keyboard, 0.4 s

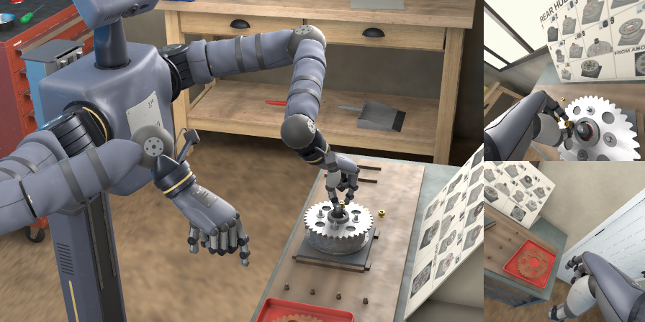R -66 724 1003, 0 100 0, 91 0 -42, 56, tips 15 -1 125, 15 95 126, 6 44 74, -10 40 65, -22 39 59. L 194 855 1370, 0 100 0, -90 0 -44, 4, tips 15 -33 125, 16 -60 126, 6 -43 74, -10 -40 66, -22 -39 60. Base. Camera 1826, -2 48 88, 100 4 0

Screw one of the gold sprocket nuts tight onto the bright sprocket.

L> e10 x4 thumb 1 -9 -4 index 2 9 -3 middle 0 0 -2 ring 0 0 -2 little 0 0 -1
